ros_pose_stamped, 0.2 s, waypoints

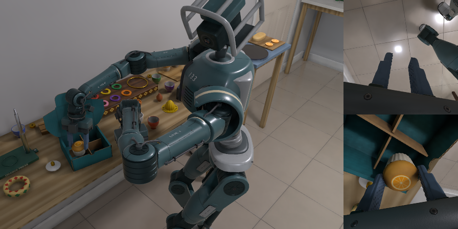R 563 73 90, 3 20 -98, -99 16 1, 55. L 325 178 152, 0 2 -100, -90 -44 -1, 28. Base. Camera 167 1033 980, 2 -80 -59, -100 -5 4
right_pose: {position: {x: 0.5631, y: 0.0730, z: 0.0896}, orientation: {x: -0.642, y: 0.759, z: 0.070, w: 0.077}}
right_gripper: {position: 0.0548}
left_pose: {position: {x: 0.3249, y: 0.1775, z: 0.1517}, orientation: {x: -0.847, y: 0.531, z: 0.005, w: 0.007}}
left_gripper: {position: 0.0278}
base: {forward: 0.0000, left: 0.0000, turn_left: 0.000}

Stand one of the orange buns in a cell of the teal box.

right_pose: {position: {x: 0.5648, y: 0.0751, z: 0.0705}, orientation: {x: -0.642, y: 0.759, z: 0.069, w: 0.078}}
right_gripper: {position: 0.0542}
left_pose: {position: {x: 0.3247, y: 0.1772, z: 0.1517}, orientation: {x: -0.847, y: 0.531, z: 0.005, w: 0.007}}
base: {forward: 0.0001, left: 0.0002, turn_left: 0.000}
